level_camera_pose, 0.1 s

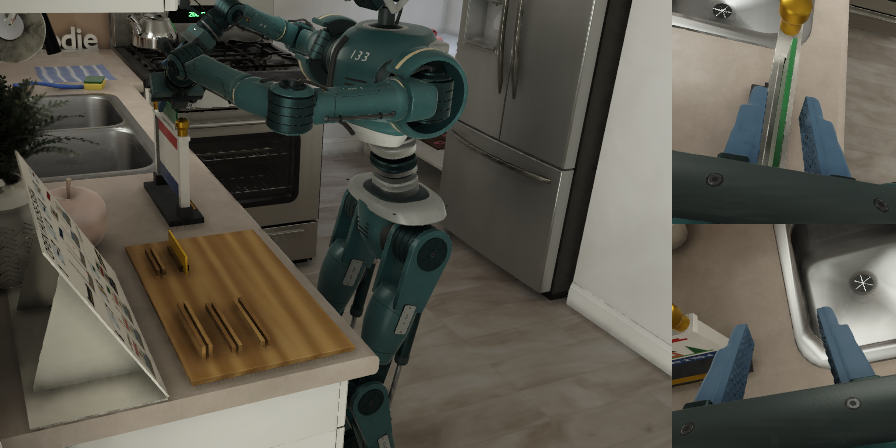R -394 418 1899, -68 67 -32, -42 0 91, 50. L -351 457 1661, -33 64 70, 91 1 42, 26. Base. Camera 696, 2 40 92, 100 -6 0
R401605725432567468458500591050 L412614665467564570591501542026 B500500500

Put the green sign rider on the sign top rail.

R401604725 L414610664466564569590501543026
